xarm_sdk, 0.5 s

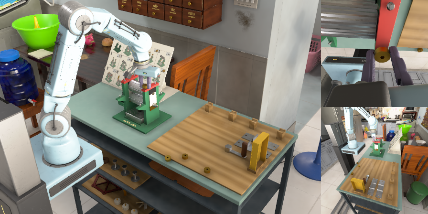R 456 -100 216, 1 0 -100, 28 -96 0, 25. Base. Camera -562 -1096 955, 64 57 -52, 65 -76 -3
arm.set_servo_cartesian([455.6, -99.7, 215.5, 179.7, -0.4, 16.3])
arm.set_gripper_position(292)
base.move(0.0, 0.0, 0.0)

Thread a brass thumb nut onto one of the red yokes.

arm.set_servo_cartesian([466.0, -103.0, 213.4, 179.9, 0.1, -43.9])
arm.set_gripper_position(5)
base.move(0.0, -0.2, 0.0)
